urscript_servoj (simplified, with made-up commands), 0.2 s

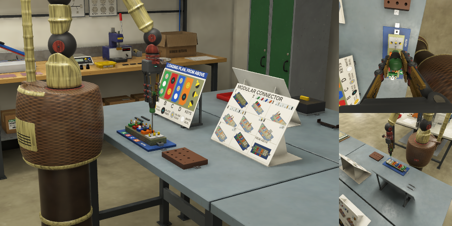R joints 49 0 38 112 0 30 -131, 302 -307 224, -1 0 -100, -99 13 1, 31. Torso joints 403. Base. Camera -1179 -1857 725, 69 67 -26, 70 -72 0
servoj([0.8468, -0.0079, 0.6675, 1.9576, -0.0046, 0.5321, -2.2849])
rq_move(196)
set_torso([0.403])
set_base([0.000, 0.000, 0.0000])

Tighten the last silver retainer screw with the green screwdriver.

servoj([0.8477, -0.0090, 0.6745, 1.9616, -0.0004, 0.5149, -1.8712])
rq_move(255)
